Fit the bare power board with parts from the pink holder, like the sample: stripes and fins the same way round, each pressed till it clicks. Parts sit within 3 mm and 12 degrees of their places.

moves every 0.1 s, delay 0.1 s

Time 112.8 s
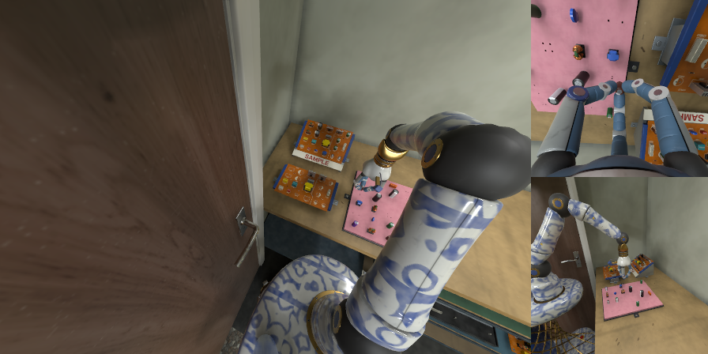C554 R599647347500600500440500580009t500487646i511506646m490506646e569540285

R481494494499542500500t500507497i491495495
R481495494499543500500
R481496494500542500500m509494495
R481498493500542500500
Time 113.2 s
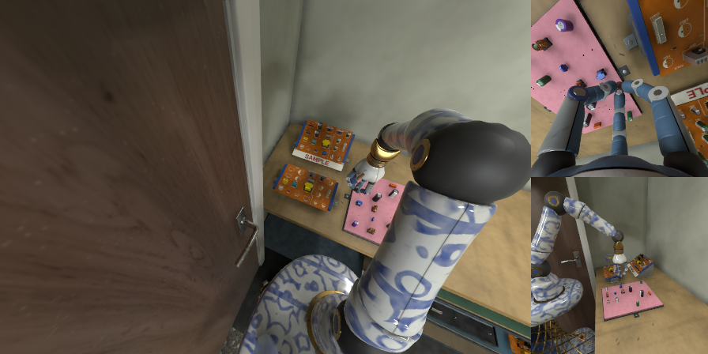C554 R590644344500600500503500600008t500488646i511506646m490506646e561536281

R481498494499543500500
R482499494499543500500
R482500494500543500500e483497496
R481500493500542500500
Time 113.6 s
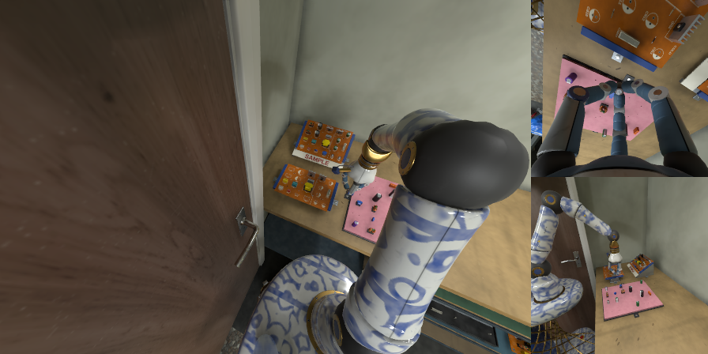C554 R582644342500600500561500579008t500488646i511506646m490505646e554535279

R481500494499542500500
R481500494499543500500
R480501494500542500500
R478502493500542499500
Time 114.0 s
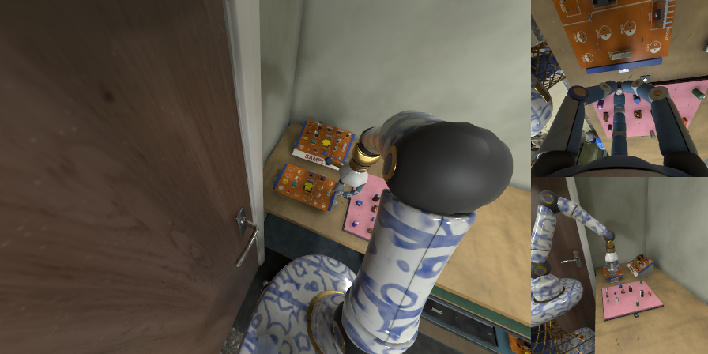C554 R575644339500600500593500537008t500488646i511506646m490505646e550534278

R478503492499542499500
R478504492499541500500
R478506493500538500500
R481510494500528500500
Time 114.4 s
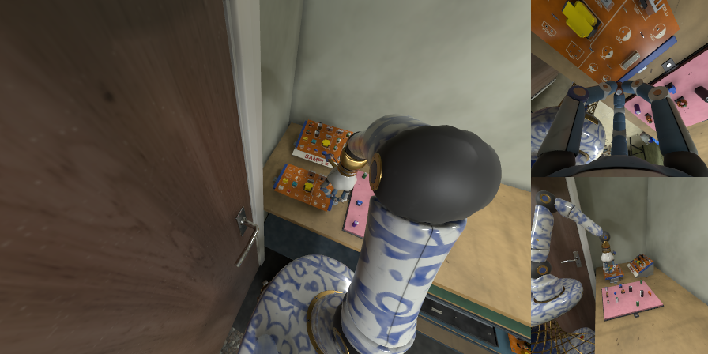C554 R565646336500600500596500473008t500488646i511506646m490505646e543533275

R486513495500517500500
R493512495500508500500
R498509495
R500505497
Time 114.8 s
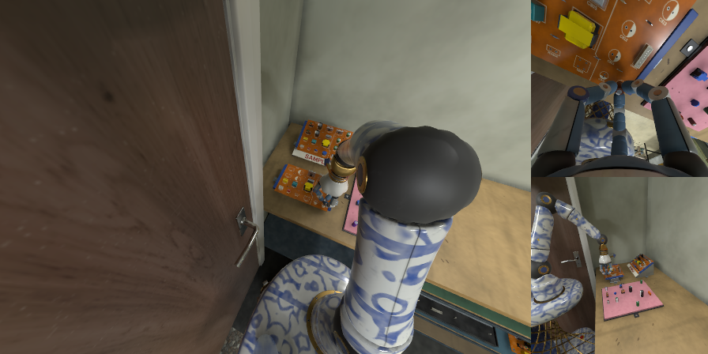C554 R561650334500600500591500458008t500488646i511506646m490505646e541533275

R500503499
hold
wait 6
R501500499
R502500499500499500500
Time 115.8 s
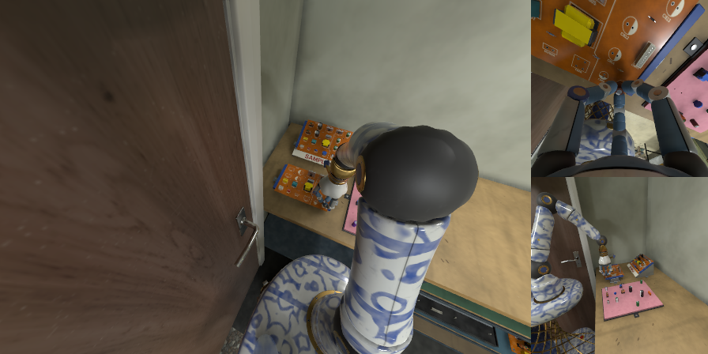C554 R561651333500600500591500458008t500488646i511506646m490505646e541534276

R502500499
hold
R501501499
R501502498
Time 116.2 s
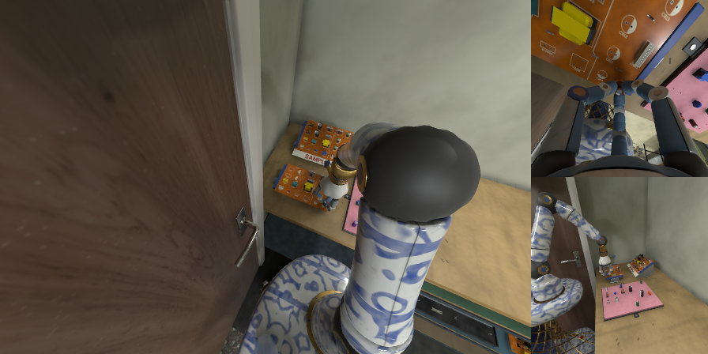C554 R561651333500600500591500459008t500488646i511506646m490505646e541534276

R500503498
R500503499
Ri492496496m508494495
R500502500
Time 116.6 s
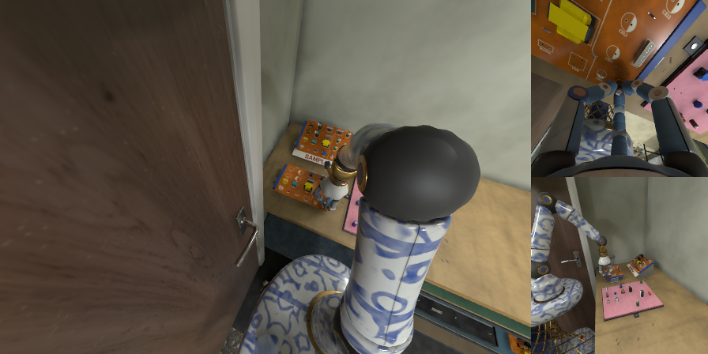C554 R562652333500600500591500459008t500488646i510506645m490505646e541534276

hold
hold
R500500500500499500500
R499498500
